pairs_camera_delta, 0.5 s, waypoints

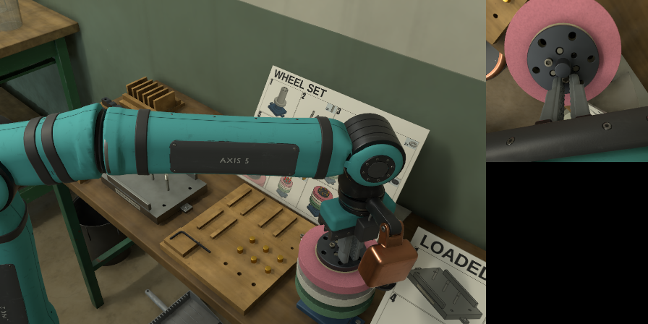R 183 158 824, 1 78 62, 95 -20 24, 9. Base. Camera 1644, 0 -78 -62

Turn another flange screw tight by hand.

position x=-3 y=-1 z=+0 rotation rx=+0.2 ry=+23.6 rz=+19.3 grip=+4 | base forward=+0 left=+0 turn_left=+0.0
